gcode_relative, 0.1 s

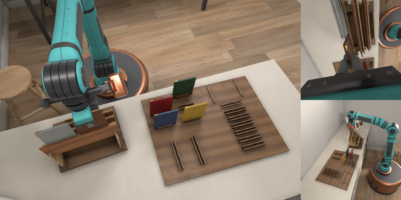R 637 -191 285, 0 0 -100, -99 14 0, 14. Base. Camera 998 -154 930, -45 23 -86, 47 88 -1

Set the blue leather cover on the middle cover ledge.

G91 G1 X0.1 Y0.1 Z9.9
